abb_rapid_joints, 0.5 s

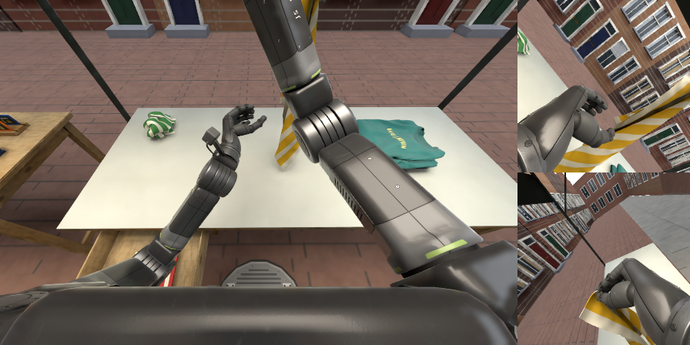R joints 83 -16 -26 72 -54 -115 113, 587 -122 1409, 91 -24 -34, -25 -97 0, 0, tips 12 37 125, 21 49 125, 4 51 128, -13 46 121, -28 49 109. L joints 18 12 -37 125 -25 -50 129, 488 9 1144, 62 -78 5, -78 -62 0, 40, tips 15 -20 124, 21 -74 125, 4 -75 125, -13 -75 122, -27 -77 109. Torso joints 363. Base. Head 0 54. Camera 67 2 1446, 58 0 -81, 0 -100 0
T_ROB_R: MoveAbsJ [82.7,-16.2,-25.6,72.0,-54.5,-115.3,113.0], vmax, fine, tool0;
T_ROB_R: g_MoveTo 0.0;
T_ROB_R: Set_thumb [11.9,36.7,125.5];
T_ROB_R: Set_index [20.9,48.9,125.2];
T_ROB_R: Set_middle [3.6,51.1,127.6];
T_ROB_R: Set_ring [-12.8,46.4,121.1];
T_ROB_R: Set_little [-27.9,48.8,108.7];
T_ROB_L: MoveAbsJ [17.8,12.1,-36.9,125.1,-25.1,-49.6,129.0], vmax, fine, tool0;
T_ROB_L: g_MoveTo 39.9;
T_ROB_L: Set_thumb [14.9,-19.6,123.9];
T_ROB_L: Set_index [21.0,-74.5,125.3];
T_ROB_L: Set_middle [4.3,-74.6,125.0];
T_ROB_L: Set_ring [-12.5,-75.2,121.7];
T_ROB_L: Set_little [-27.5,-76.9,109.0];
Set_torso [363.3];
Set_base [0.0,0.0,0.0];
Set_head [0.1,54.0];

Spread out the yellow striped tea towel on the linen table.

T_ROB_R: MoveAbsJ [82.8,-16.2,-25.6,72.0,-54.5,-115.4,112.9], vmax, fine, tool0;
T_ROB_R: Set_thumb [16.5,56.7,119.0];
T_ROB_R: Set_index [19.8,39.1,121.3];
T_ROB_R: Set_middle [4.5,42.4,123.5];
T_ROB_R: Set_ring [-12.8,46.5,121.2];
T_ROB_R: Set_little [-27.8,48.7,108.7];
T_ROB_L: MoveAbsJ [24.6,5.9,-40.0,112.7,-30.9,-48.0,134.3], vmax, fine, tool0;
T_ROB_L: g_MoveTo 40.0;
T_ROB_L: Set_thumb [15.0,-19.4,123.9];
T_ROB_L: Set_index [21.0,-74.7,125.3];
T_ROB_L: Set_middle [4.2,-74.8,125.0];
T_ROB_L: Set_little [-27.5,-76.8,109.0];
Set_base [0.1,0.0,0.0];
Set_head [0.0,53.9];
